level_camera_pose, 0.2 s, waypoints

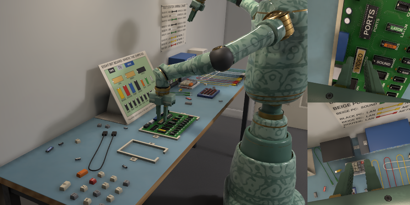R 231 158 1954, -36 91 21, 48 -1 88, 22. L 39 543 1282, -1 100 0, 88 1 -47, 22. Base. Camera 574, 0 34 94, 100 0 0
R558539738464591521548499588022 L510636570499600500588501453022 B500500500

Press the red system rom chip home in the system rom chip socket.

R558539738464591521548499588021 L511629573499600500591501458022
